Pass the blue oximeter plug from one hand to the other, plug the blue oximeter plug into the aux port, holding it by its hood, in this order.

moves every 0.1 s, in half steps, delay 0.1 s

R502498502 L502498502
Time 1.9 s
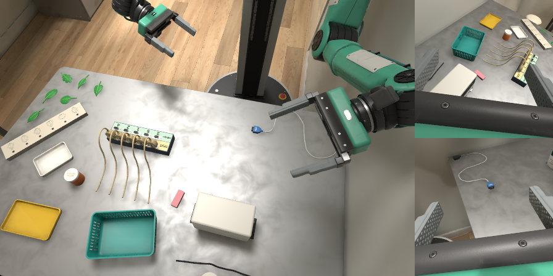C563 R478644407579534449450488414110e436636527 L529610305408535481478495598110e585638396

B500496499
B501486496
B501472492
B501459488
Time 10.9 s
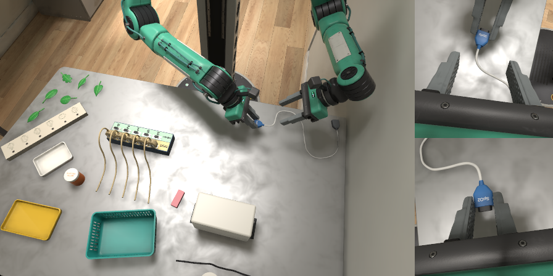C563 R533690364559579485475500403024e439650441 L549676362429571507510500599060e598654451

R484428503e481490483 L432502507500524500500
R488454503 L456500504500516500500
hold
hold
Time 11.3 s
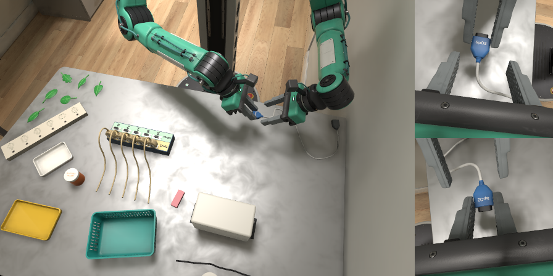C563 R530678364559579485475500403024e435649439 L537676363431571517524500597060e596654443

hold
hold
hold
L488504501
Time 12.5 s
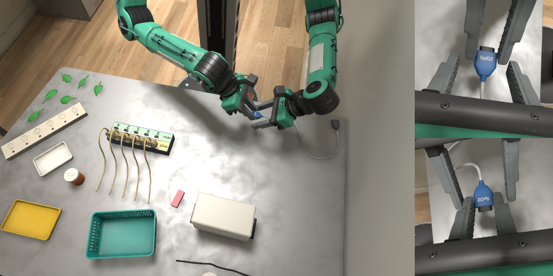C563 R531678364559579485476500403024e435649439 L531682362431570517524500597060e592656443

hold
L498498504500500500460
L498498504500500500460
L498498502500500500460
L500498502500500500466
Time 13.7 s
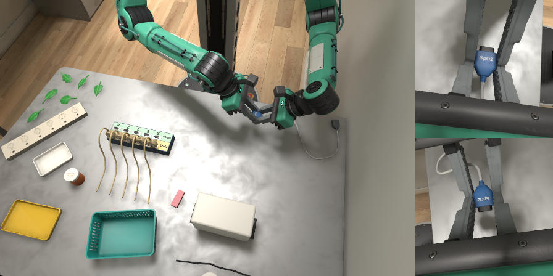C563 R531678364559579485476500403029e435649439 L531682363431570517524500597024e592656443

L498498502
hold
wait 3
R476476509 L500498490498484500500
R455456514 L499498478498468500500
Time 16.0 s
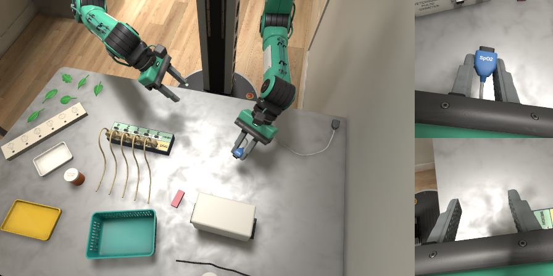C563 R472664379559579485475500403060e390648460 L515683329454570445423500564024e552664449

L482512445500460498500
R502498502 L483520441500460498500
L485528439500464500500e444482460
L488532444498470500500e478486457
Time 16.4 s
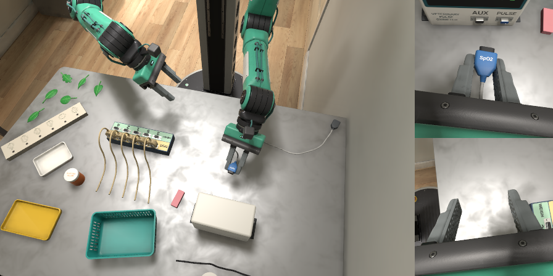C563 R470664379559579485476500403060e388648461 L510685317472571435408500539024e535662445

L497522466498482498500e499492470
L501508488
L504498502500498500500
L502498504
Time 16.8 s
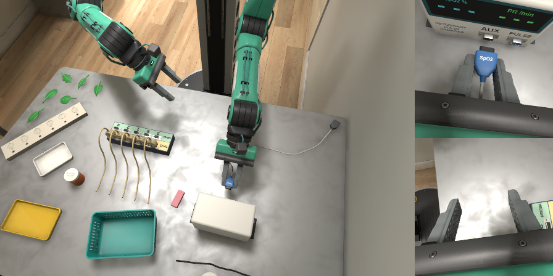C563 R470664379559579485476501403060e388648461 L508690309482570431403500526024e532660439

hold
hold
R502500500 L502500500
hold
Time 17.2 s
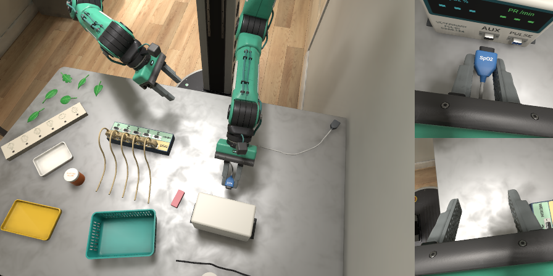C563 R470664379559579485476501403060e388648461 L508690309482570431403500525024e532660439

hold
hold
L496518494
L491538486500498500500
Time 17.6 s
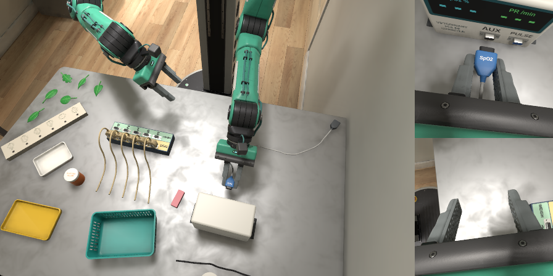C563 R470664379559579485476500403060e388648461 L509690309482570431403500526024e532660439

L489544482
L491534482
L493518482
L495506484
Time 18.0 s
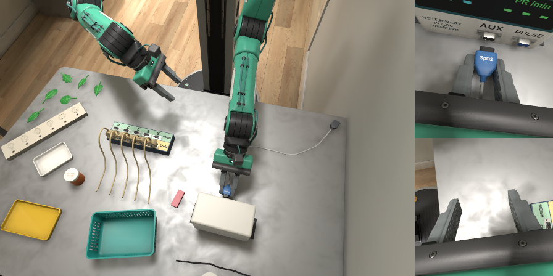C563 R470664379559579485476501403060e388648461 L506699305482571431403500525024e531659436

L498500490
hold
L502498502
hold
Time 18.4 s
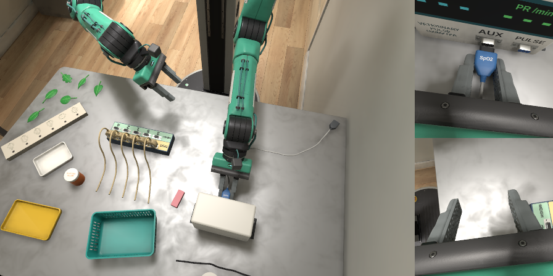C563 R470664379559579485476501403060e388648461 L506700303482570431403500525024e530658433

hold
hold
hold
hold
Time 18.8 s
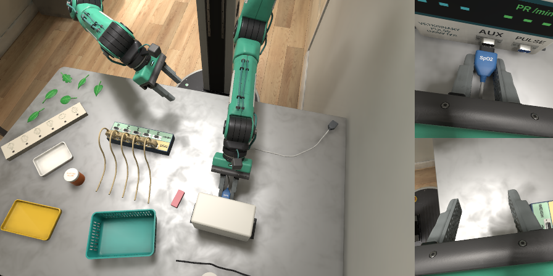C563 R470664379559579485476501403060e388648461 L506700303482570431403500525024e530658433

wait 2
L500496500
L500496500500498500500
L500496500
hold
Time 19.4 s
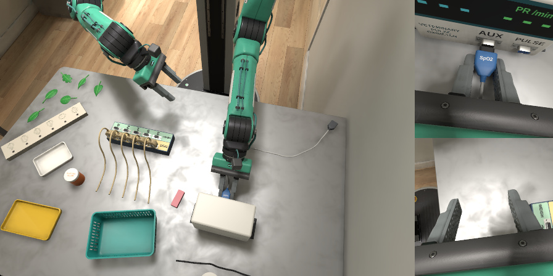C563 R470664379559579485476501403060e388648461 L506699303483571431403500524024e530658433

L500498500
L500498498
hold
hold
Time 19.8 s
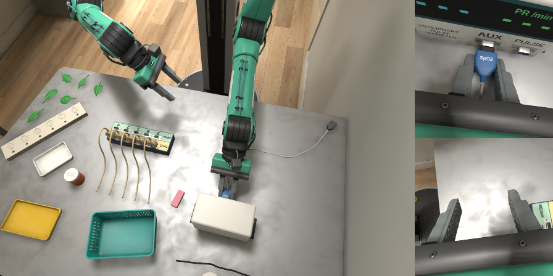C563 R470664379559579485476500403060e388648461 L505699302483571431403500524024e530657433

L502498498
hold
L500496496
L500496494
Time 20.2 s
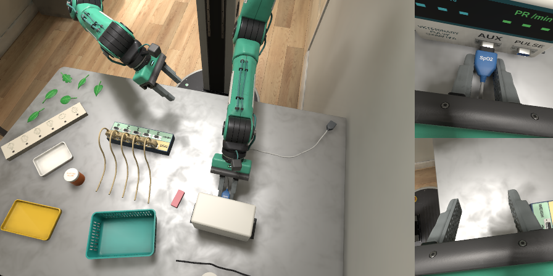C563 R470664379559579485476500403060e388648461 L505699302483571431403500524024e530657432

L500496492
L500496490
hold
hold
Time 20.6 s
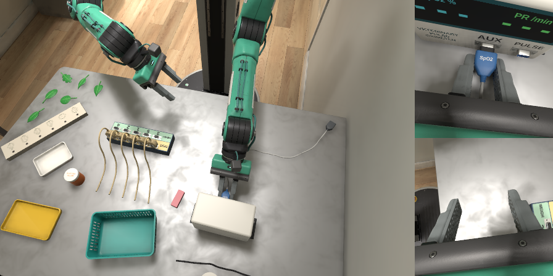C563 R470664379559579485476500403060e388648461 L505699301483571432403500524024e529657431

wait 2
L500494490
L499494488
L497494486
L497494484
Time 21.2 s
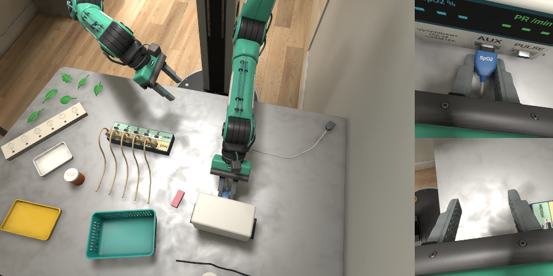C563 R470664379559579485476500403060e388648461 L505699301483571432403500524024e529657431

hold
hold
hold
L500494492
L500496496
